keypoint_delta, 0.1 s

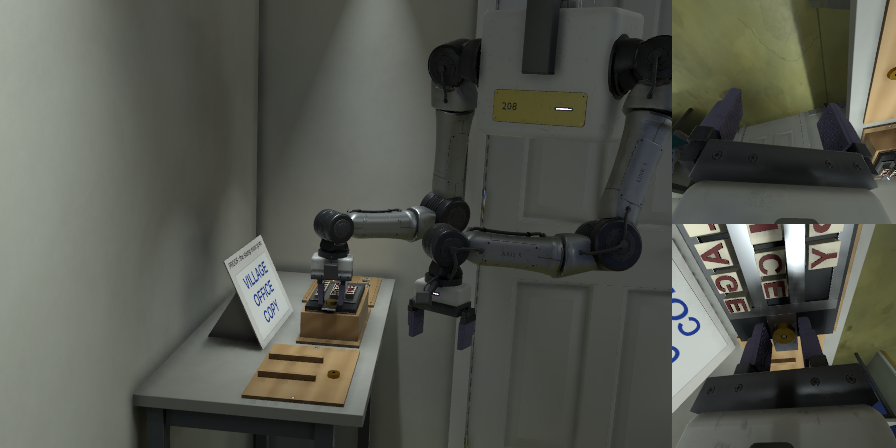R 6 518 1714, 0 100 0, 100 0 -8, 36. L 212 474 1353, 0 100 0, -79 0 62, 94. Base. Camera 612, 1 19 98, 100 -3 0

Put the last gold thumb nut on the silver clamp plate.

R500493500 L500500500 B500500500
